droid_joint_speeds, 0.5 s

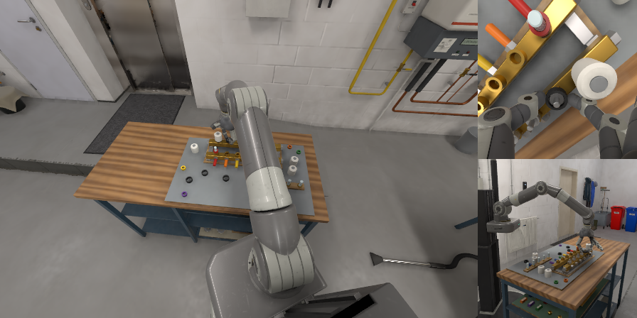R joints 10 58 1 65 -20 67 -40, 752 -112 101, 0 0 -100, 97 22 0, 32, tips 0 -30 176, 30 123 159, 0 26 179, -30 125 157. Torso joints 837. Base. Head -22 51. Camera 10 128 861, 59 -24 -77, -38 -92 0

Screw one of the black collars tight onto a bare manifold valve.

[-0.01, 0.00, -0.02, 0.00, 0.02, 0.00, 0.05, 0.90, 0.000, 0.001, -0.003, 0.000, -0.025, 0.020, 0.000, -0.006, -0.003, 0.000, -0.024, 0.020, 0.000, 0.000, 0.000, 0.000, 0.00, 0.00]
